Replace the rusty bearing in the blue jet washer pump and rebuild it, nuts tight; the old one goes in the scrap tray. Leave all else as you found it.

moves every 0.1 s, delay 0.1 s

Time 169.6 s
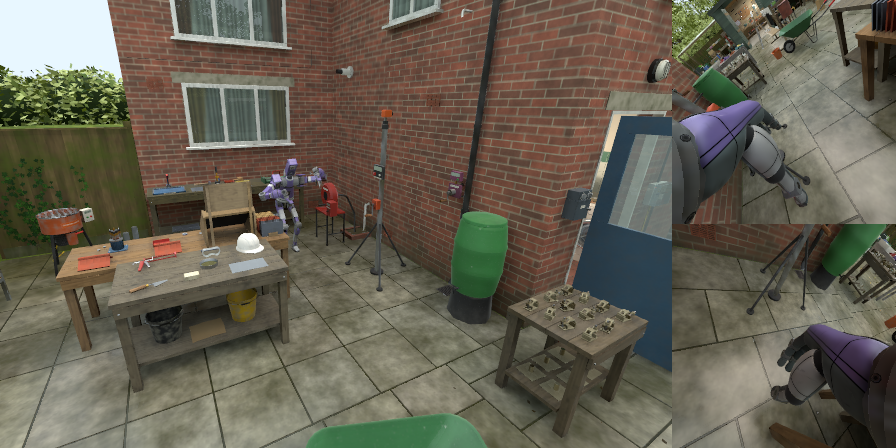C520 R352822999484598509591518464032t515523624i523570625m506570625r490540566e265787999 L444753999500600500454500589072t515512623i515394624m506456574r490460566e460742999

R503533507504512495500e500539526
R503534508506520495500e501541531
R501534509508525496500e502539534
R498535510509528497500e501537538
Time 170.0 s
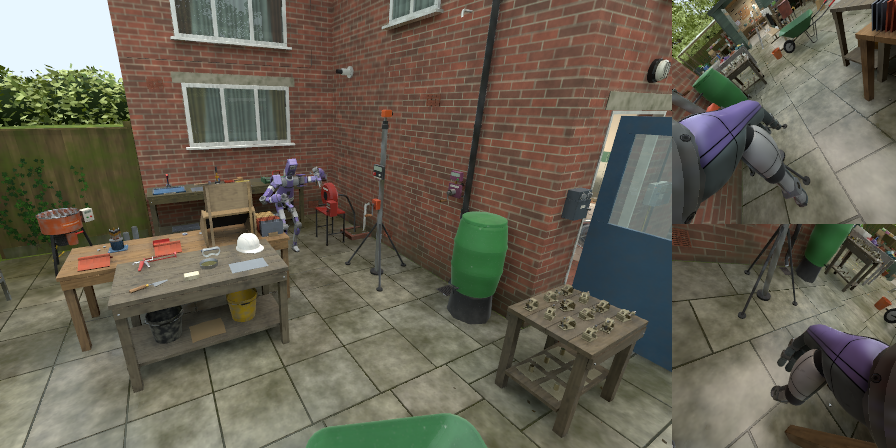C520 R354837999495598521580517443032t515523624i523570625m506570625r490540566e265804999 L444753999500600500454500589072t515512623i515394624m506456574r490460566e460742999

R494536510510530498500e500534542
R489536510509531498500e499530545
R484538508509533499500e497526548
R478540505508535500500e497522549
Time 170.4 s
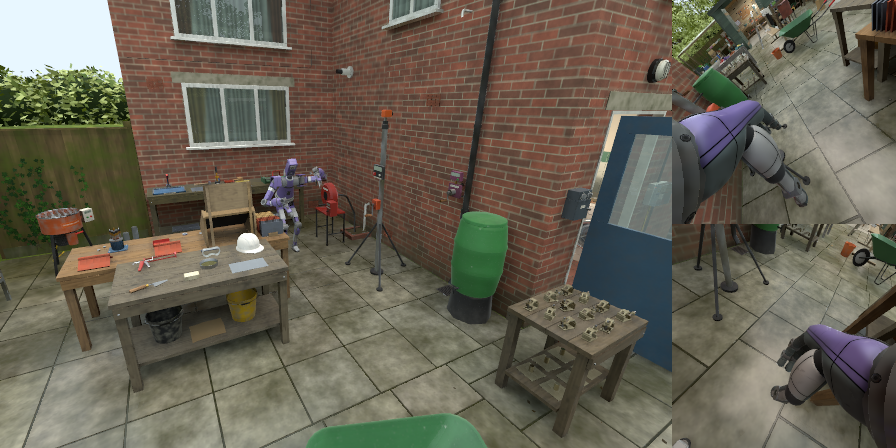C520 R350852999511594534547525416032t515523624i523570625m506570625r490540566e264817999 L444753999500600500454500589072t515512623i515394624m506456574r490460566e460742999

R472545503507538502500e498518552
R465550501505540503500e499514552
R457556502504541504500e500510553
R450559506502540506500
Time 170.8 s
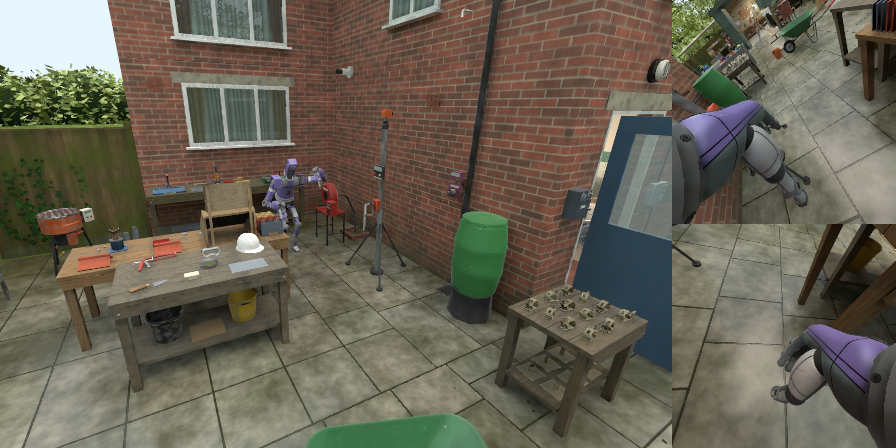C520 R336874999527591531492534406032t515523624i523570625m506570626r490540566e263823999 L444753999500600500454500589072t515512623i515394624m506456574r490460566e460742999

R444558512500538508500
R439557519499535509500
R436554527498532511500
R439547533497526511500
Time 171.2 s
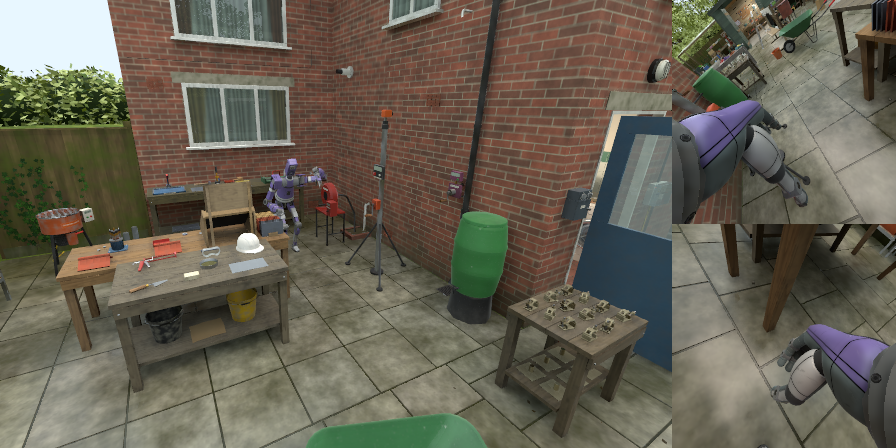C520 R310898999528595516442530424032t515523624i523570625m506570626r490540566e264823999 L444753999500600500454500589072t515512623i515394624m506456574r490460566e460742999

R442541539497522511500
R447533541498518510500
R454525540499515509500e502492527
R459520538499512508500
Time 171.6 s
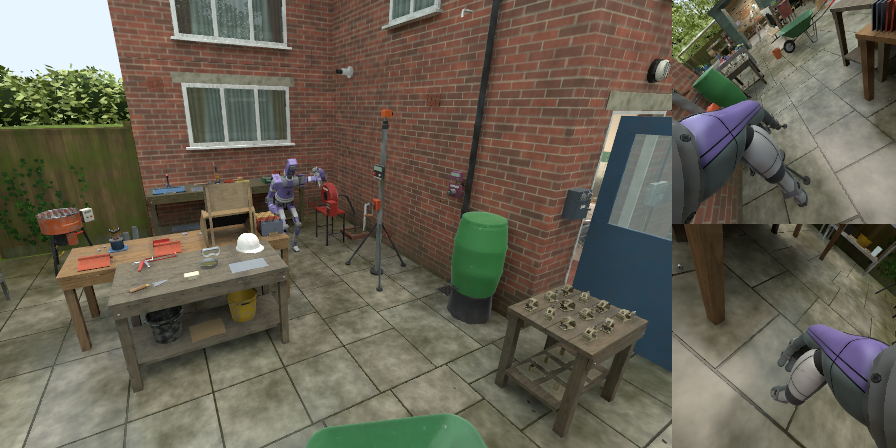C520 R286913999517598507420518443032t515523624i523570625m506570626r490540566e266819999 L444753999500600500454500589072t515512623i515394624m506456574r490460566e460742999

R466516534499509507500
R473512530499507506500
R478508525500505505500
R486505518500503503500
